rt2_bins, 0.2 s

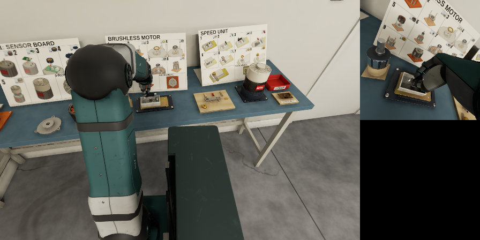R 83 -590 92, 13 -3 -99, -17 -99 0, 7, tips 15 36 123, 23 55 124, 5 61 124. Base. Head -92 48. Camera -63 94 641, -2 -67 -74, -100 4 0

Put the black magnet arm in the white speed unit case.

0 128 128 128 128 128 128 255 128 128 128 128 128 128 128 128 128 143 128 126 128 128
